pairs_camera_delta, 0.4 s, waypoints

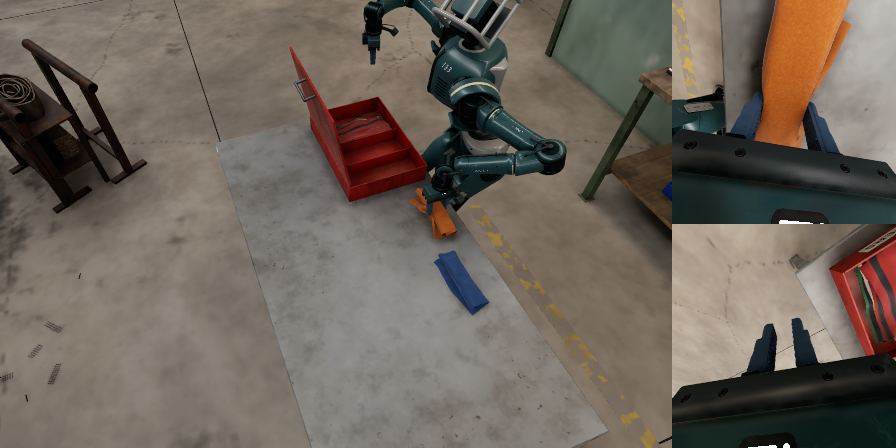R 154 -691 1995, 3 62 78, 0 78 -62, 20. L 352 -52 1662, 3 62 78, -95 27 -18, 46. Base. Camera 1319, -3 -62 -78

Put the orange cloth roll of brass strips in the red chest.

R: position x=+0 y=+0 z=+0 | L: position x=-8 y=-39 z=-39 rotation rx=+0.1 ry=+1.6 rz=+2.1 grip=-8
